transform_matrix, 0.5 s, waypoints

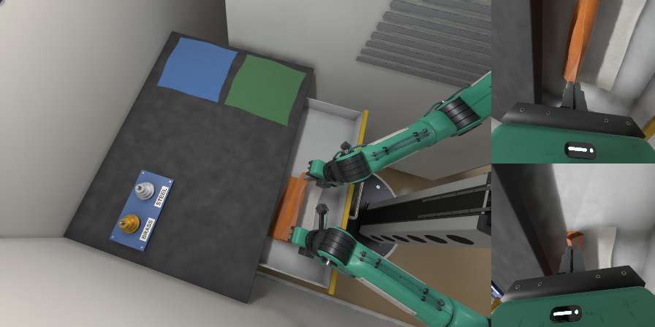R 366 109 807, 33 6 -94, -93 -15 -34, 3. L 335 316 809, 33 5 -94, -93 -14 -34, 3. Base. Camera 473 385 1606, 13 -27 -96, -89 -46 0
right matrix: 0.160 -0.929 0.333 0.366 -0.987 -0.147 0.065 0.109 -0.011 -0.339 -0.941 0.807; gripper: 0.003
left matrix: 0.151 -0.930 0.334 0.335 -0.988 -0.143 0.050 0.316 0.001 -0.337 -0.941 0.809; gripper: 0.003
base: 0.000 0.000 0.000

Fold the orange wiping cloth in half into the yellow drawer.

right matrix: 0.158 -0.961 0.227 0.310 -0.987 -0.153 0.040 0.102 -0.004 -0.231 -0.973 0.754
left matrix: 0.152 -0.963 0.222 0.276 -0.988 -0.150 0.026 0.309 0.008 -0.224 -0.975 0.754
